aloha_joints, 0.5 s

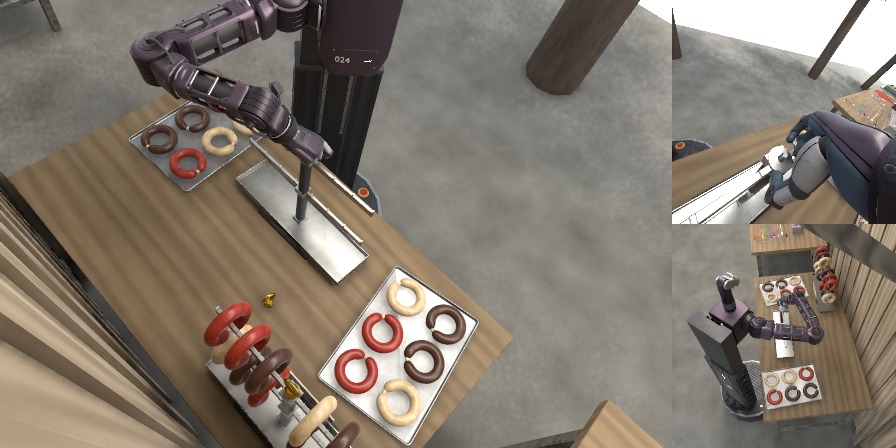R joints 72 64 -70 126 106 -65 -11, 354 -113 302, -23 6 -97, 30 95 -1, 27, tips 12 12 91, 14 66 91, 5 37 60, -8 34 51, -18 34 46. Torso joints 708. Base. Camera 1025 -191 1158, -49 13 -86, 5 99 12
[1.255, 1.121, -1.214, 2.202, 1.856, -1.130, -0.185, 0.33, 0.012, 0.012, 0.091, 0.014, 0.066, 0.091, 0.005, 0.037, 0.060, -0.008, 0.034, 0.051, -0.018, 0.034, 0.046, 0.708, 0.000, 0.000, 0.000]

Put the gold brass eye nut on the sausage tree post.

[1.305, 1.114, -1.181, 2.201, 1.904, -1.176, -0.154, 0.32, 0.013, 0.012, 0.091, 0.013, 0.066, 0.091, 0.005, 0.037, 0.062, -0.008, 0.033, 0.055, -0.018, 0.034, 0.048, 0.708, 0.000, 0.000, 0.000]
